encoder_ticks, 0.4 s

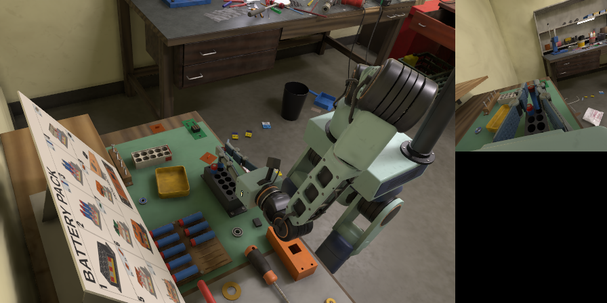R joints -40 57 -16 123 -57 75 -8, 357 -125 131, 0 -100 -8, -100 0 0, 17. Torso joints 370. Base. Camera 790 469 795, -44 -60 -67, -85 51 11
1591,2695,1871,3447,1398,2901,1958,17,370,0,0,2048

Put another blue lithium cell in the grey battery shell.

1592,2705,1874,3440,1400,2899,1961,9,370,0,0,2048
